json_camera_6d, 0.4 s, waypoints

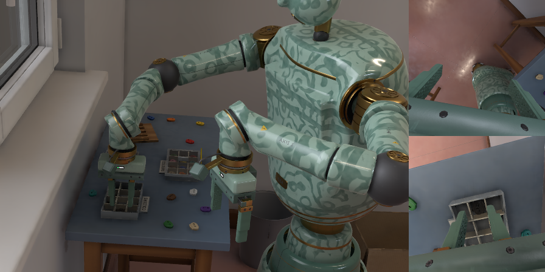R -208 163 1565, -7 91 41, -100 -7 -2, 34. L 48 168 1251, -7 90 43, -39 -42 82, 110. Base. Camera 868, 7 -90 -42
{"right": {"position": [-0.208, 0.163, 1.565], "rotation": [-0.015, 0.413, -0.911, -0.997, -0.070, -0.016], "gripper": 0.034}, "left": {"position": [0.048, 0.168, 1.251], "rotation": [-0.918, 0.112, -0.381, -0.391, -0.421, 0.818], "gripper": 0.110}, "base": [0.000, 0.000, 0.000]}

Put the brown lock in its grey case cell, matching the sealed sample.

{"right": {"position": [-0.099, 0.133, 1.644], "rotation": [-0.356, 0.369, -0.859, -0.932, -0.212, 0.295], "gripper": 0.034}, "left": {"position": [0.048, 0.167, 1.251], "rotation": [-0.918, 0.112, -0.381, -0.391, -0.421, 0.819], "gripper": 0.110}, "base": [0.000, 0.000, 0.000]}
